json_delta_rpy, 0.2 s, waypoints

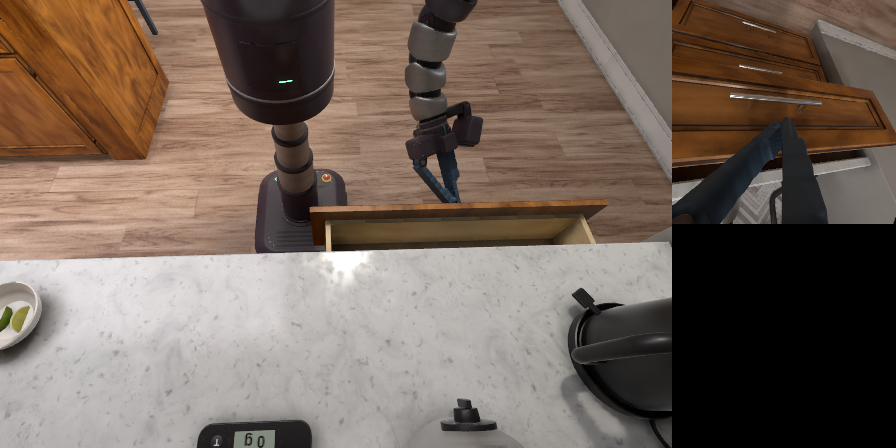R 376 429 828, 65 32 -69, -44 90 0, 0. Camera 797 115 1518, -47 3 -88, 4 100 1

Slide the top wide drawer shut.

{"arm": {"position": {"x": 80.0, "y": -0.8, "z": 0.5}, "rotation": {"roll": 1.5, "pitch": 0.0, "yaw": -1.7}}}
